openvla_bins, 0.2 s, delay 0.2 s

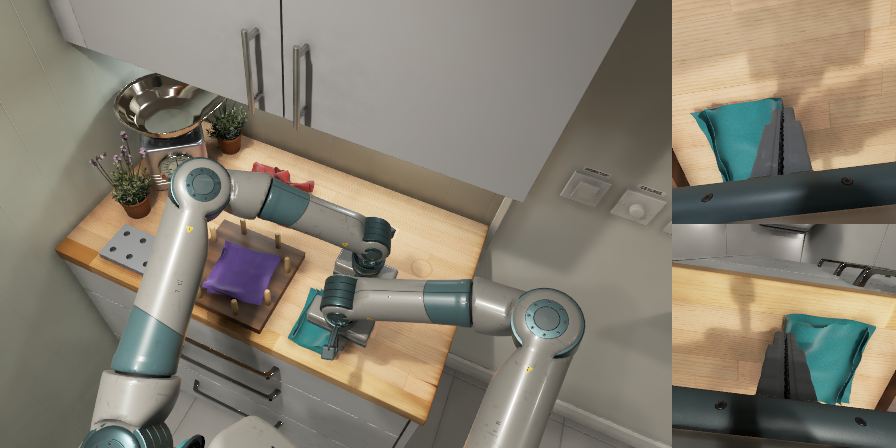R 8 266 1119, -1 52 86, -91 -37 21, 2. L 52 192 1178, -8 63 78, 91 37 -20, 2. Base. Camera 1092, 6 -61 -79

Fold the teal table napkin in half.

125 125 125 128 128 128 6 126 124 125 128 128 128 10 128 128 128
